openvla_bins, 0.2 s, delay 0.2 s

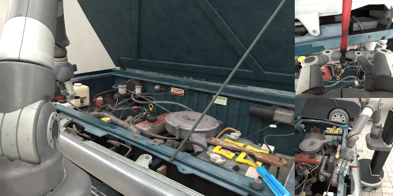R -385 -5 1003, -3 87 50, -66 -39 64, 10, tips 0 -20 158, 30 103 173, 0 14 161, -30 99 175. Camera 1228, 4 -97 -25

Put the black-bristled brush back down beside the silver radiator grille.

120 133 137 149 135 113 0 128 128 128 128 128 128 128 128 128 128 128 128
